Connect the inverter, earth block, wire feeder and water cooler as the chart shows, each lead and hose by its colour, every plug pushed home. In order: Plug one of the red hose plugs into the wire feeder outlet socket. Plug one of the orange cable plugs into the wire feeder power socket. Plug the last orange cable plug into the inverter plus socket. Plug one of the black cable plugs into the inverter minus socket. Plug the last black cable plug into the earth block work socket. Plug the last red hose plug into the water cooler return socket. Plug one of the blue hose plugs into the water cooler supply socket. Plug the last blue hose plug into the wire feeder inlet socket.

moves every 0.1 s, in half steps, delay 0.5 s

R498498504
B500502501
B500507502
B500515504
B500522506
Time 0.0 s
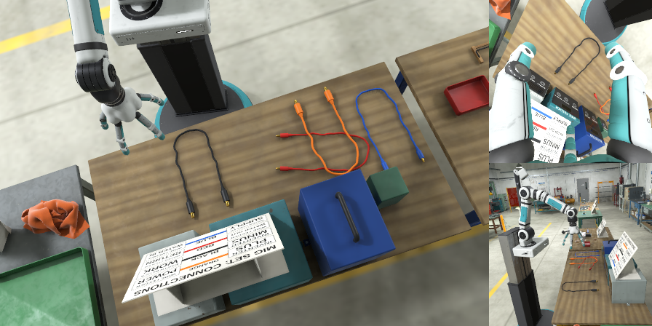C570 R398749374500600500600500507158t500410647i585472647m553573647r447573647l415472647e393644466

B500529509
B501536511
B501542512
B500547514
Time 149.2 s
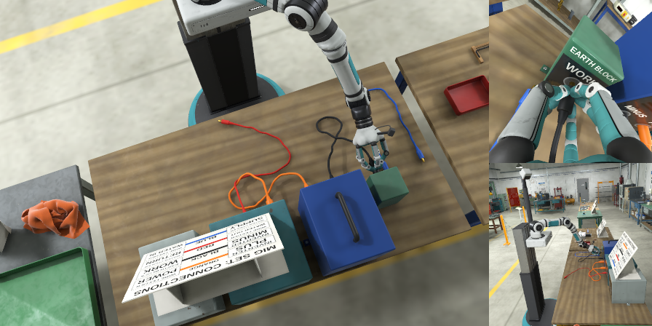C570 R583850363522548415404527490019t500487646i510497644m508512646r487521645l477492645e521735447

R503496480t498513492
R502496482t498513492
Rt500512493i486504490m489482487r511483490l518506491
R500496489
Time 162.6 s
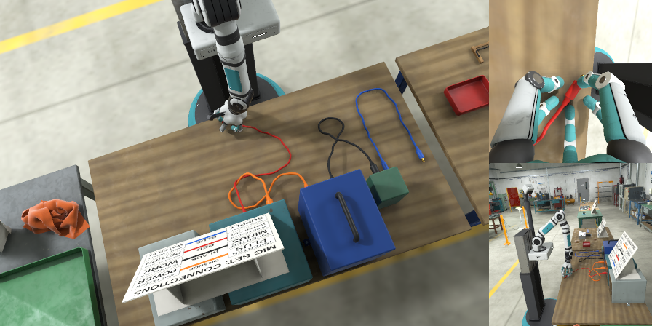C570 R448866425469595509555510583046t500469646i530490646m518525647r481524646l471492646e464706433

R490506506495502482500r499504502
R488508507494504479500r498505502
R488508507494504479500r499506502l496497502
R492508507497502486500
Ri499500501r500505502l497497502
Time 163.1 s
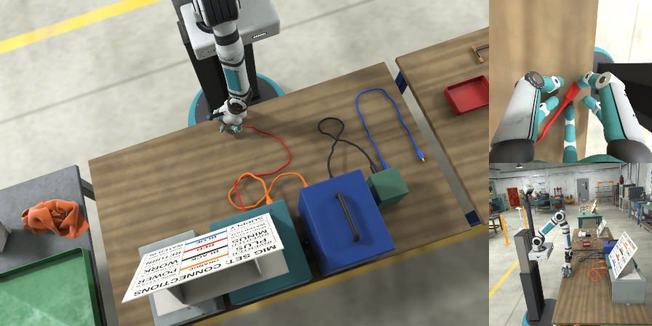C570 R448866425472596508555509583046t500469646i530490646m518525647r481523646l471491646e462705433

R499506503500500500500i498500501
Rl498498502
Rl498498502
Rt500501500i498501500m499499500r500502501l500499501
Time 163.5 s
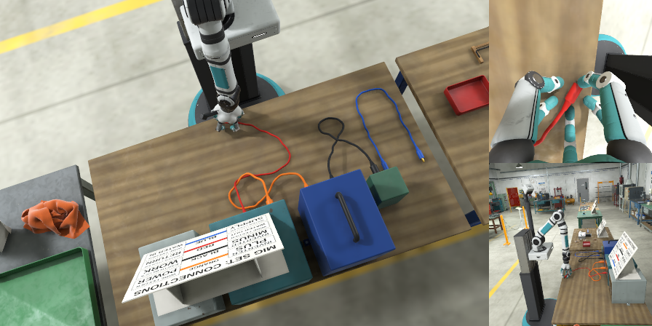C570 R447867426486599504558504581047t500469646i531490646m518525647r481525647l469490647e454703433

Rt500504500i495502500m497496500r503497500l504501500
Rt500505500i494502500r503496500l505502500
Rt500505500m497496500r503496500l505502500
Rt500505500i495502500m497496500r503496500l505502500
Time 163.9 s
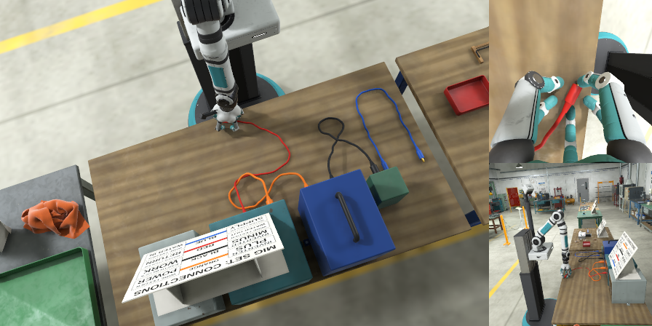C570 R447867426487599504558505581047t500469646i530490647m518525647r482525647l470490647e454703433

Rt500502499i496502499m498497499r501498499l503501499
Rt500503499i494503498m497495498r503496498l505502498
Rt500503499i493503498m497496498r503496498
hold
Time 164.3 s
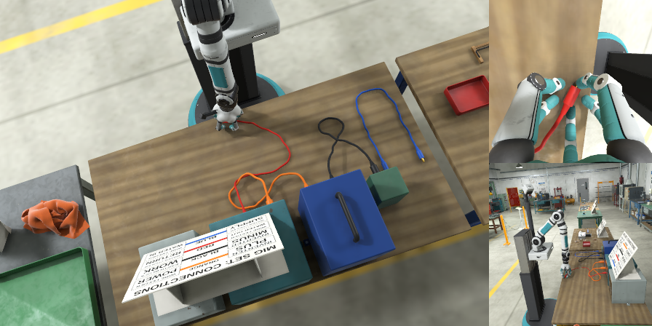C570 R447867426486599504558505581038t500474646i527491647m516522647r484522647l474491647e454703433

hold
hold
Rl502501500
hold
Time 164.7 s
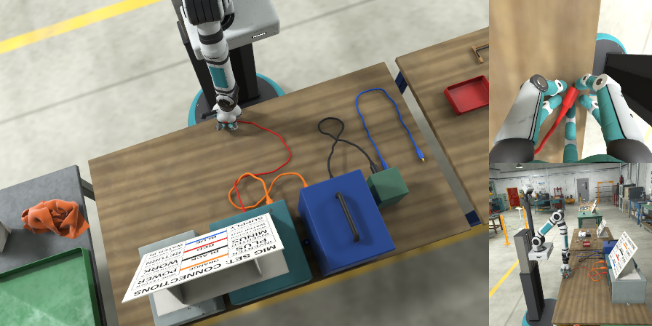C570 R447867426485599505558505581029t500477646i524492646m513517645r487519645l479493645e454704433

R501500497504500509500
R503498497508500525500l502501499
R506498498511500534500
R506496500512500536500t500498502i502499502m502503502r498500502l497499502
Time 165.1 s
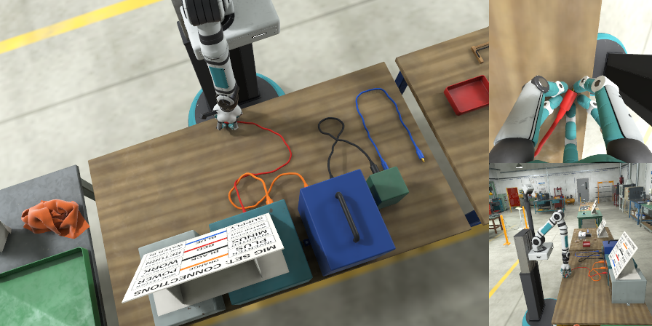C570 R447867426485599505558505581026t500479645i521493645m512516645r488518645l479493645e455704433

R506496500512500536500t500498501r497501502
R506496500513500538500i503499502r497501502l496500502
R506498500513500538500i501500501r497501502
R506498500512500536500r497501502
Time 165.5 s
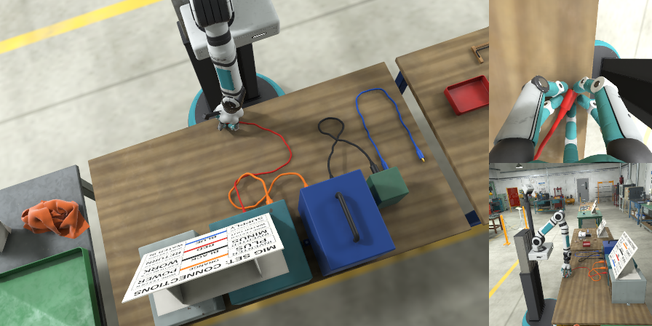C570 R447867426470595509557510582026t500479645i520494645m511516645r489518645l481493645e463706432

R506500500512500536500i499500499l497500501
R506500498512500536500i499500499r497501501
R502502499509500524500
Rr496501501l497500501
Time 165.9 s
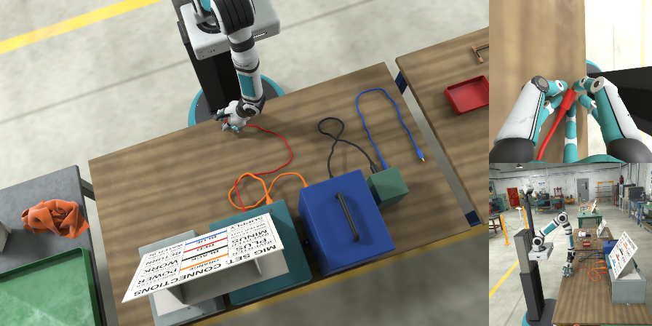C570 R448866426445582517553518583029t500477646i522493647m513519647r488518646l479493646e476714430

R496502501501500502500
Rl496501502
Rm499499500r498499500l498501501
Rt500504500i496501500m497496500r502496500l503502500
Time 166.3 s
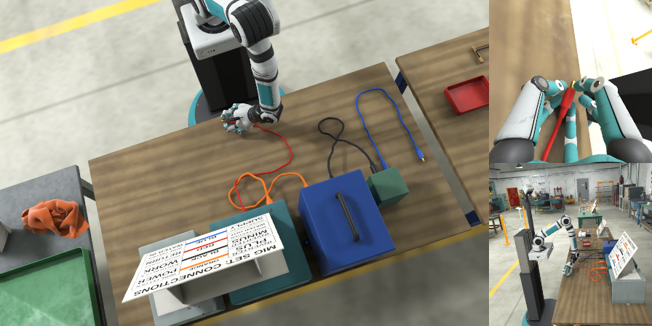C570 R449865425428565523548523585029t500477646i522493646m513519647r488518647l479492646e485724428

Rr503495500l505503500
Rt500504500i496502500m497495500r500499500l500501500
Rt500504500i496502500m497495500
Rt500504500i495502500m497495500r498501499
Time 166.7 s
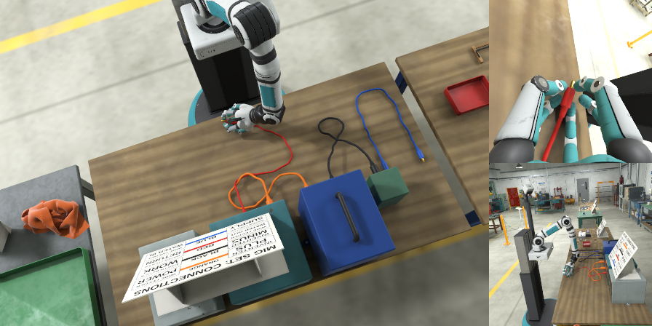C570 R449865425427565523547524585029t500477646i522493646m513519647r487518647l479492647e485724428

Rt500504500m496495500
Rt500505500i500500499m496495500
Rt500502499i496501498m498497498r501497499l502502499
Rt500507496i489503494m493490493r506490495l510505495
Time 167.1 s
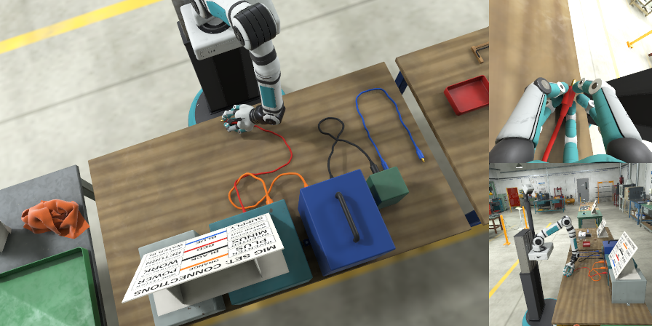C570 R449865425427565523547524585021t500482646i518494647m510514647r489516647l481493647e485724427

Rt500512492i482506490m489484486r510484490l517507490
Rt500513491i483505489m488483486r511484489l518507489
R496498501t500509494i489503494m492487490r506489493l512506493
Ri493502496r505490494l513506493
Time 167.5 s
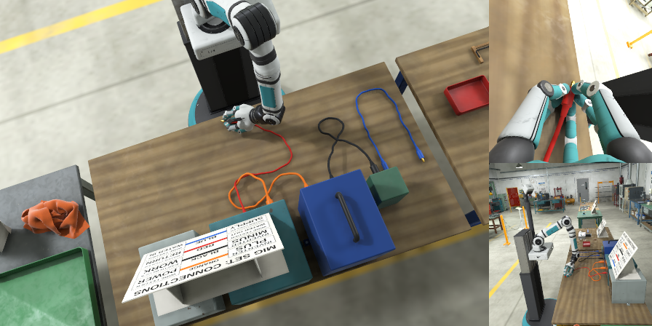C570 R449865425427565523547524585017t500484647i515495646m508511648r489517646l481493646e485724427

Rm492488492
R498494501
R498488501
R498478501
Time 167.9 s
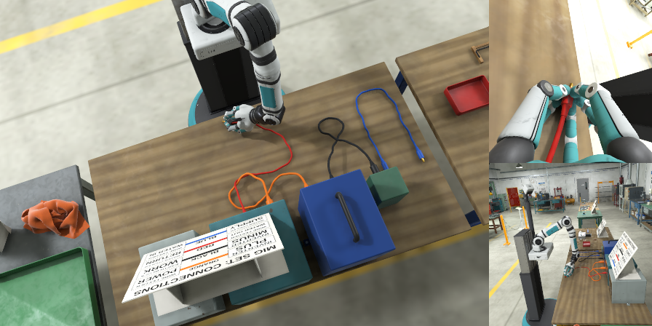C570 R449865425427564523547524585012t500486645i510497644m506509646r491514645l483493646e485724427

R499468503
R499454503t500509496m492488491r504489494l513507492
R496446501
R496440501
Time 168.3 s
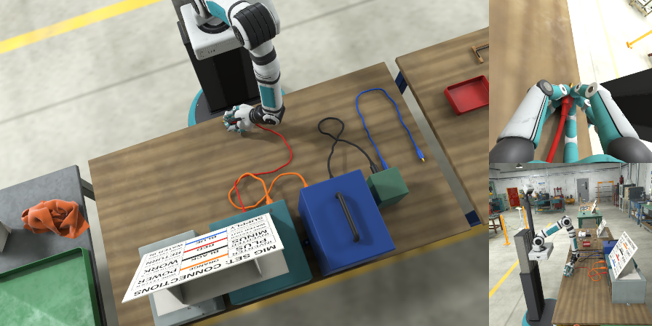C570 R449864425427564523547524585013t500486645i510497644m507509646r491514645l483493646e485723428

R498440501
R498448501
R498458501
R498474501
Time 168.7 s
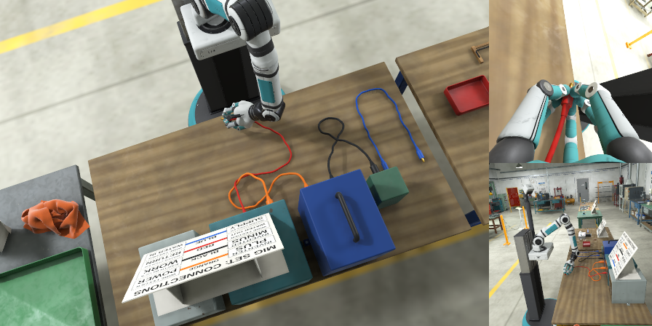C570 R449855425427565523547524585013t500486646i510497644m506509646r491514645l483493646e482715432

Rt499509495r503489494
R496498501
hold
hold
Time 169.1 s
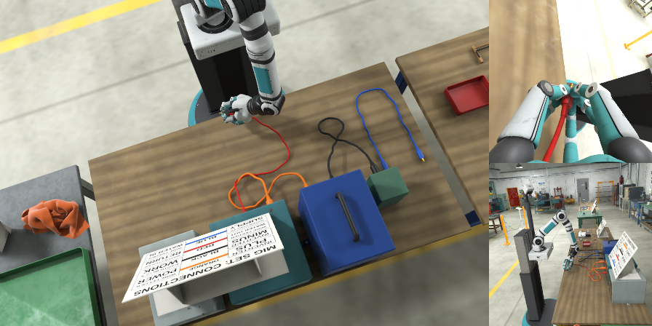C570 R449844425427565523547524585013t500486646i510497644m506509646r491514645l483493646e479706439

hold
R483498479499498486500
R466496457499496470500t499509494i494502496r503488494l514508491
R456494448499492464500t499510494i493502496m492488490r504487493l515508490
R456496446495488465500t499511493i491503494m490486488r505486492l517509489
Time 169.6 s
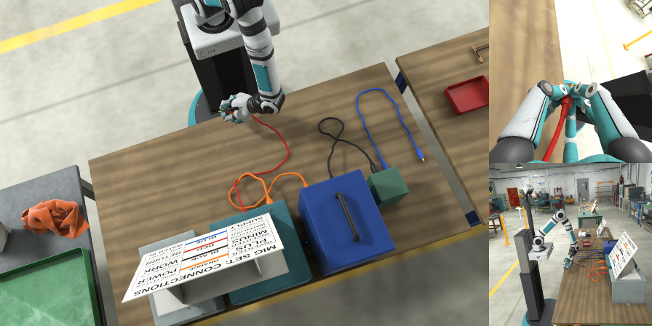C570 R449843425427564523547524585013t500486646i510497644m506509646r491514645l482493646e478706439

R458496446493484466500t499513493i489503493m489484487r506484491l519509488
R457496444492482469500t499513492i488503493r507483490l520509487
R456496442489478472500t499513492
R456496442488476475500t499513492l520510487
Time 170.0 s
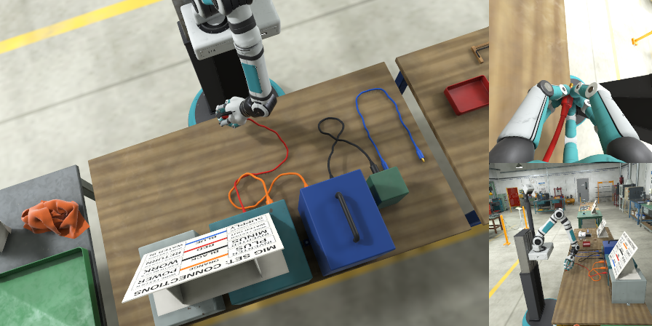C570 R444843418439576521548515586013t500486645i510497644m506509646r490514645l483493646e468700440

R456496442487474477500
R454498443486470482500
R455496445483470485500
R458496446484470487500t499513492i489503494r506483490
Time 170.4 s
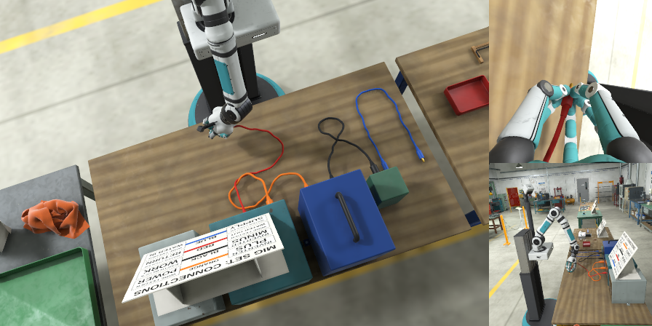C570 R435843404456589510539509592012t500486645i510497644m506509646r491514645l483493645e455695443

R458498446483468489500t499513492
R458498448484468491500t499513492i490503494
R460498447483466494500t499513492
R460496447481466496500t499513493
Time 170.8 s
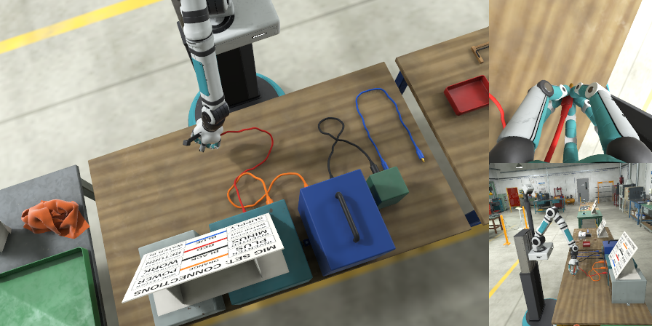C570 R426843391470595493521514597012t500486645i510497644m506509646r491514645l483493645e446694445

R462498451482468498500t499513493
R462498452483470500500t499513492r506482490
R468496461486474501500t498513492
R475496469487478501500t498513492
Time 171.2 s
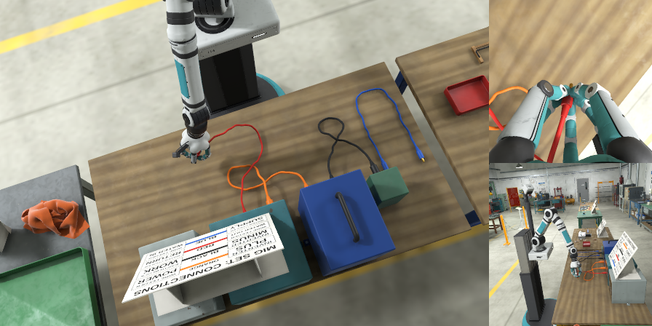C570 R418843378480595476498524597012t500486645i510497644m506509646r491514645l483493646e438695444

R478496472488482502500t498511494i494502497m491487490r505484491l517509489
R476498471487480505500t498509495i497501499m493489493r503487493l514508491
R470498462483476506500t498509495l515508490
R466498455481472507500t498509494l517509489
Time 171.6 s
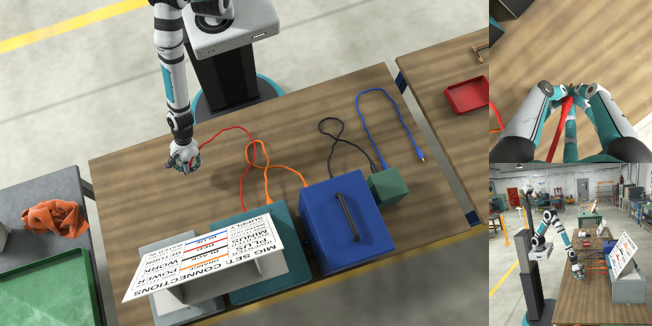C570 R410843367488591461476535590012t500487645i510497644m506509646r490514645l483493646e432697441

R463498454479470508500t498510494i495501497m492488491r504485492l518509488
R466498455480470510500t498511493i493502496m491487490r505484491l519510487
R466498457479472512500t498512493i491502495m489485488r506482490l521510486
R468498457479472512500t498509495i497501498m493490492r503486493l516509489
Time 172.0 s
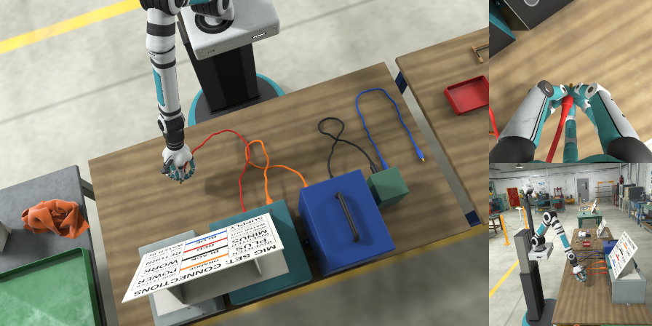C570 R405843359493587451461543581012t500486645i510497645m507509646r490514645l483493646e427700439

R468498457477472513500t498510494i495501497m491488491r504485492l517509489
R468500457478474515500t498509495i497501499m493490493r503486493l516508490
R469500458478476515500t498510494i495502497m491488491r504485491l519509487
R473500459478476515500t498510494i496501498m492489492r503485492l518509488
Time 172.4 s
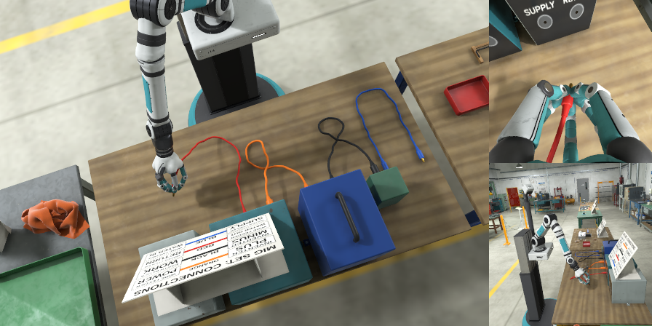C570 R398842349499578438441550564012t500486645i510497644m506509646r491514645l483493645e420706436

R474502461477476518500t498510494
R478504459477476518500t498510495l517509489
R482508458477476518500t498511494i494502497m490487490r505484491l519510487
R486510458477476518500t498510495i496501498m492489492r503485493l518509489
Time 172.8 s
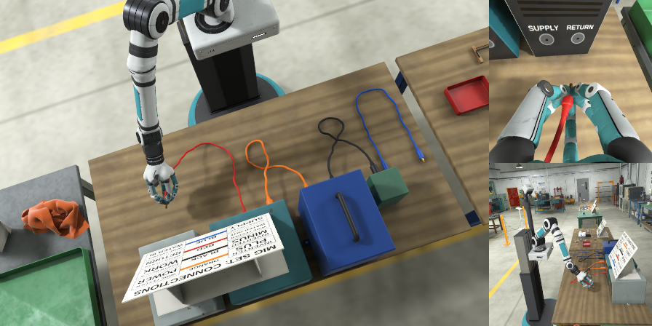C570 R391842338505567426425552542012t500486645i510497645m507509646r491514645l483493645e413714432

R493514460477478518500t498511493i494502496m490488490r504484491l519510487
R502516461477478519500t498509495i497501499m492490493r503486493l516509490
R507520463477478519500t498510494i495501498m491488491r504484492l518509488
R508520465481480516500t498509494i496501498m492489492r503485492
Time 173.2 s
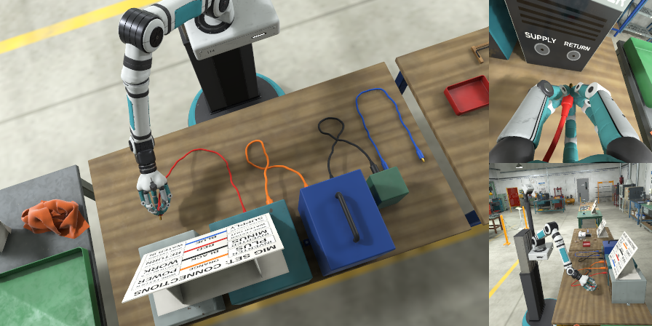C570 R387844328512555417413546518012t500486645i510497644m507509646r491514645l483493645e407723428

R509520469485486510500t498511493i494502496m490488490r505484491l520510486
R510514475490492506500t498509495i497501499m492490493r503486493l517509489
R506506489t498509495l516509490
Rt498509495i497500499
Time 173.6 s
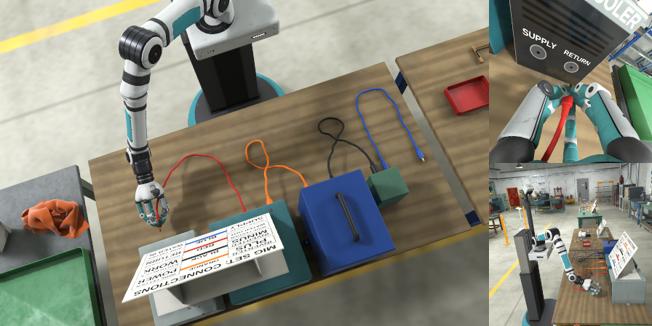C570 R387847319520543412406535496012t500486645i511497645m507509646r490514645l483493645e404736423

Rt498509495l517509488
R501498502t498509495
R502498499498500501500t498509495i497501498
R503498492496500500500t498509495l516509489
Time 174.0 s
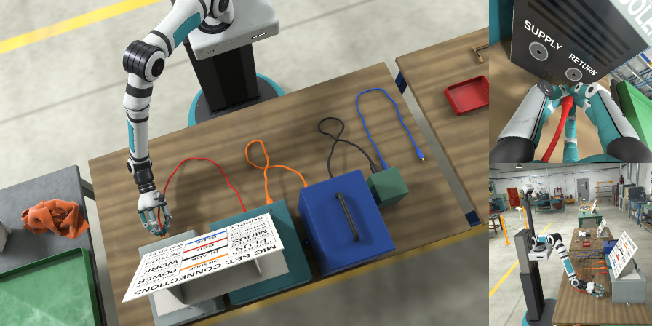C570 R388851313524537410405529486012t500486645i511497645m507509646r490514645l483493645e403745421

R506498487493500498500t498509495
R506500487490500497500t498509495
R506500487490500497500t498509495l517509489
R504498488t498509495
R505496490t498509495
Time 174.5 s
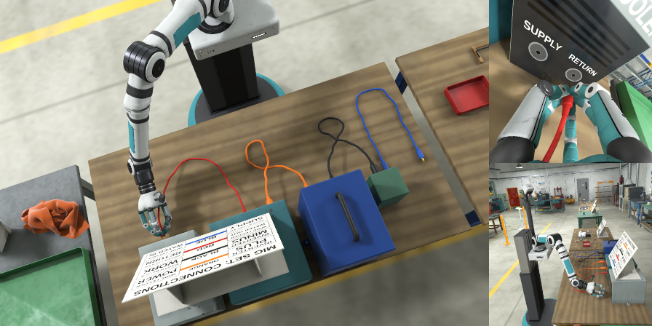C570 R388851313524536410405529486012t500486645i511496645m507509646r490514645l483493645e403746420

R503496492t498509495
R504498494t498509495
R504498494t498509495
R504498494t499509495
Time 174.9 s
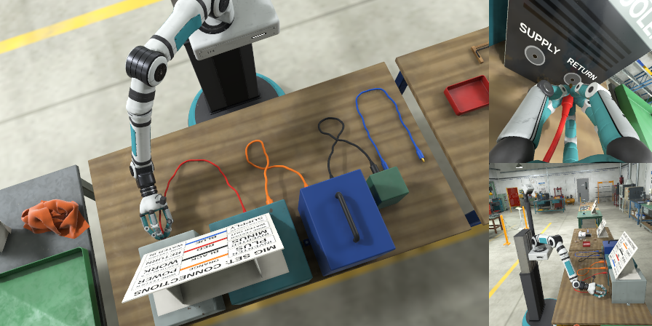C570 R389851309525530408406530484012t500486645i511496645m507509646r490514645l483493645e404750419

R504496494t499509495
R506496493t499509495
R505496492t499509495
R505496490t498510495i495501498m490489491r504484492l518509488
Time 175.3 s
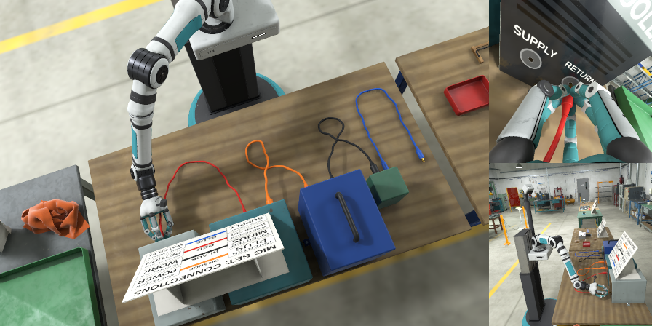C570 R390851307525530408406530485012t500486645i511496645m507509646r490514645l483493645e404751418

R505496490t498511493i493502496m489487489r506483490l520510486
R505496490t498513492i490502495m488485487r507482489l522511485
R505496485t498513493i491502495l520510487
R506498483t498512493m488486488
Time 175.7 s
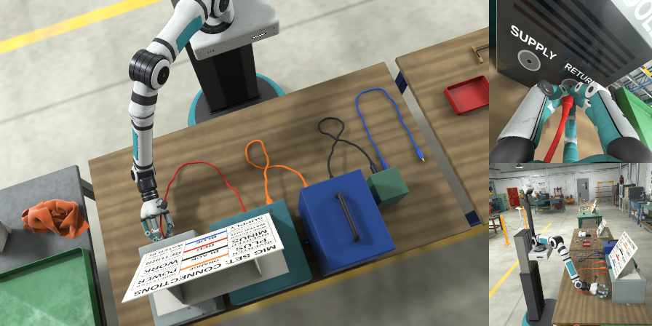C570 R390851305524530408406530485012t500486645i511497645m507509646r490514645l483493645e405752418

R508496482t498512493
R506496483t498512493
Rt498512493i492502496
R505498490i485505489m489484487r511485489l518507489
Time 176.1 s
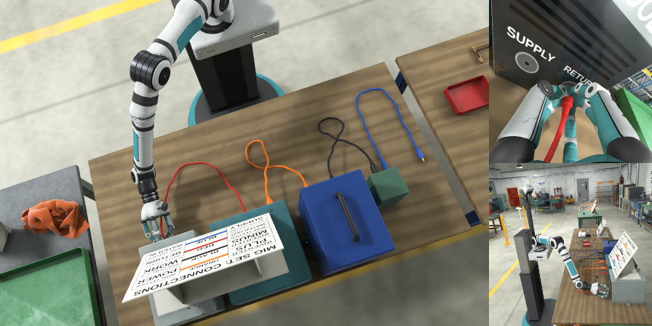C570 R391851304525530408406530485012t500487645i510497644m506509645r490514645l483494645e405753417

R502498499
R501498504
R500498506
R501498508
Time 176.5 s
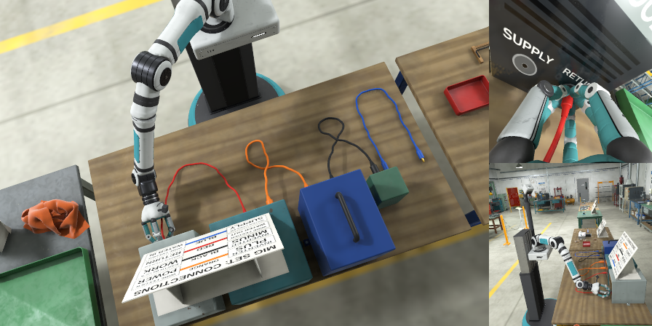C570 R391851302525530408406530485011t500487645i510497644m506509645r490513645l483493645e406753417

Rt500510494i488504492m490486489r508486491l516507491
Rt500508495i491503494m491488491r506488493l514506493
Rt500510494i489504492m490487489r507486491l516507491
R500498506t500511493i487504491m489485488r509485490l518507489
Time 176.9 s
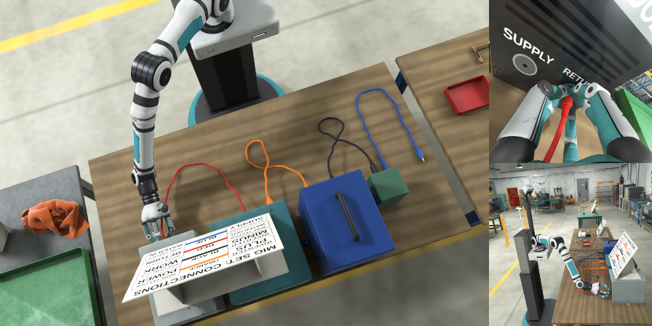C570 R391851303525530408406530485011t500487645i509497644m506509645r491514645l483493645e406753417

Rt500506497i492503496m494491494r505491495l510504495
R499498509t500501500i499500500m499499500r501499500l501500500
R499498513t500499500i501500500m500501500r500501500l499500500
R495496521m500501499r500501499
R493494531t500499499i501500499m500500499r499500499l499500499
R490490540m500500499r499500499
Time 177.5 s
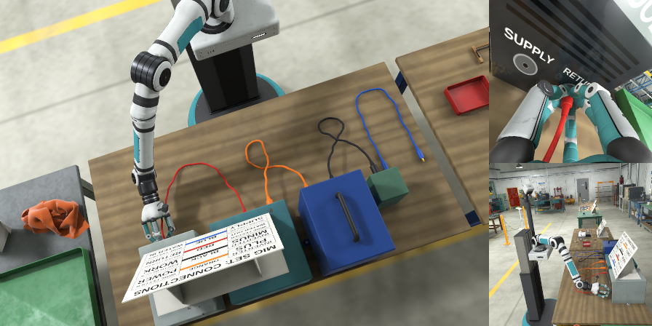C570 R391851303525530408406530484012t500486645i509497644m506509646r490514645l482493646e406753417

R488482547t500495500i504499500m503503500r497503500l496499499
R489470554t500492501i510497502m507508501r496505501l494499501
R488456558t500492501i511497502m507509501
R488448558t500495501i509497502l497500501
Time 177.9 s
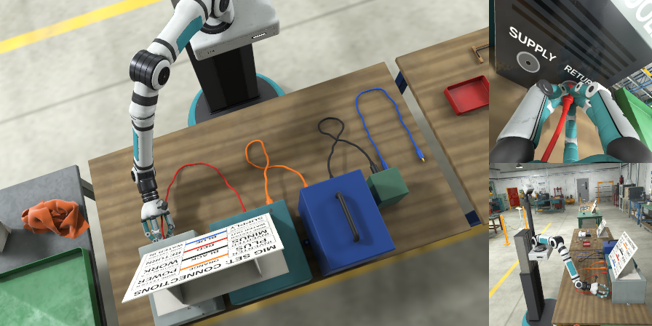C570 R390851307524530408406530485016t500485645i511496644m507511646r490516645l480492646e404751418

R489446554l500501500
R492450546
R494464534t500499500
R498480518l501500500
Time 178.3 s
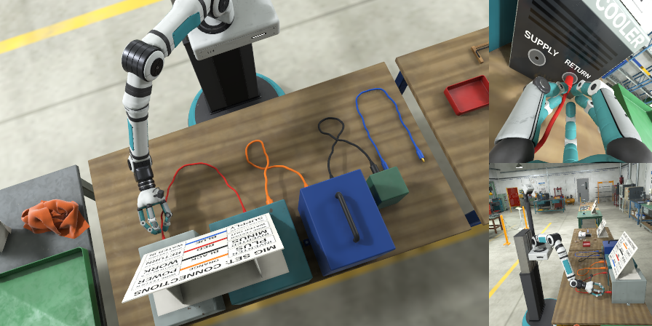C570 R387845318524530408406530485028t500478646i518494645m512516646r486519646l476492646e401741423

hold
hold
hold
hold
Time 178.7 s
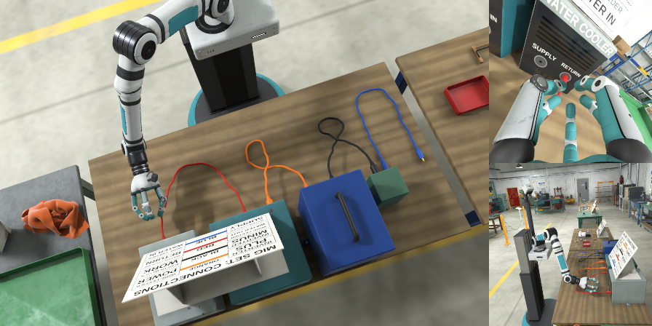C570 R385836327524530408406530485033t500476646i523493646m514520647r486520646l476492646e400730429

hold
R504496505
hold
hold
hold
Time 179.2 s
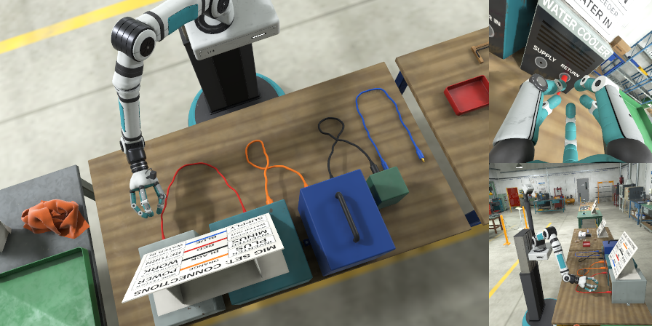C570 R385835328525530408406530485034t500475646i523493646m514520647r486520646l476492646e400729429

B500501500
B499505500
B498511500
B498518500
B497525500
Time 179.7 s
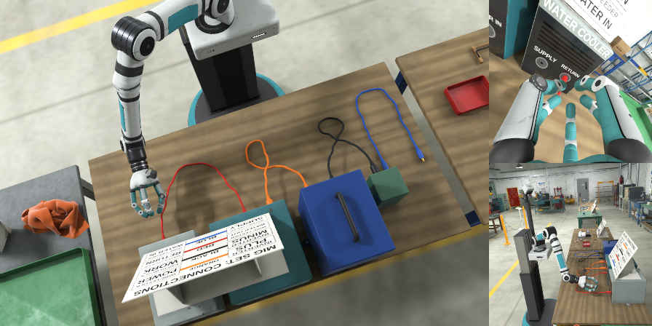C570 R385835328525530408406530485034t500475646i523493646m514520647r486520646l476492646e400729429

B496531500
B495536500
B494541500
B493546500
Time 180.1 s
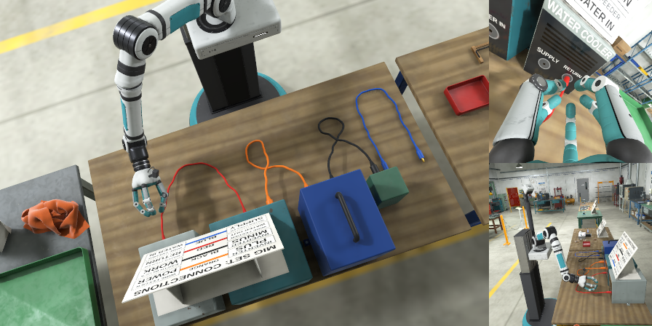C570 R389835330525530408406530484034t500475646i523493646m514520647r486520646l476492646e404729431

B493551500
B492555500
B492559500
B491563500
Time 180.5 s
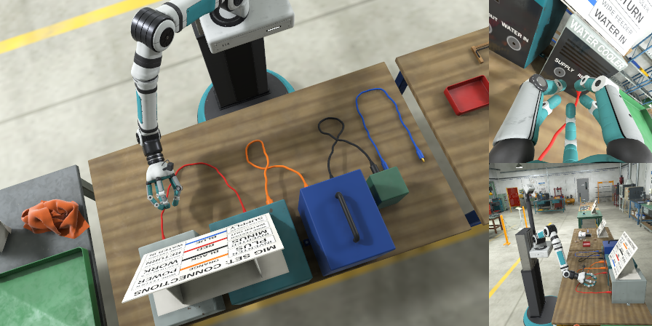C570 R403835336525530408406530484034t500475646i523493646m514520647r486520646l476492646e418729437

B491566500
B491568500
B490569501
B490570501
